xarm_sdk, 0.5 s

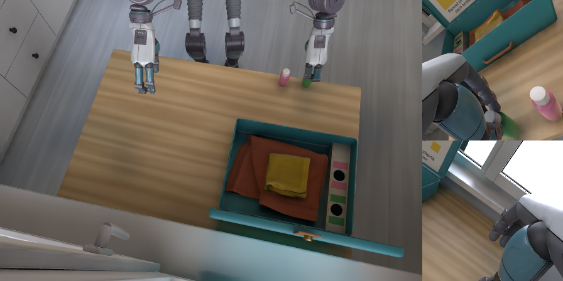R 658 -180 1008, 18 -3 -98, 98 -12 18, 65, tips 21 16 153, 30 101 155, 6 101 155. L 547 347 857, 1 9 -100, -100 9 -1, 16, tips 21 -38 153, 30 -74 155, 6 -75 154. Camera 1217 38 1873, -37 -4 -93, 0 100 -4
right.set_servo_cartesian([657.5, -180.2, 1008.0, 169.5, 0.1, 82.8])
right.set_gripper_position(463)
right.move_thumb(20.8, 15.6, 153.1)
right.move_index(30.2, 100.8, 154.8)
right.move_middle(5.5, 100.8, 154.6)
left.set_servo_cartesian([547.0, 347.4, 856.6, -179.7, 5.2, -95.3])
left.set_gripper_position(113)
left.move_thumb(21.1, -38.3, 152.9)
left.move_index(29.7, -74.3, 154.6)
left.move_middle(5.5, -74.7, 154.2)

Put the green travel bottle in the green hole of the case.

right.set_servo_cartesian([657.5, -180.4, 1007.9, 169.5, 0.1, 82.8])
right.move_thumb(20.9, 15.4, 153.1)
right.move_index(30.1, 101.0, 154.9)
right.move_middle(5.5, 101.0, 154.6)
left.set_servo_cartesian([577.8, 353.4, 924.0, -179.6, 5.2, -96.6])
left.set_gripper_position(4)
left.move_thumb(22.4, -49.5, 150.0)
left.move_index(29.8, -66.4, 152.7)
left.move_middle(5.8, -72.4, 153.3)
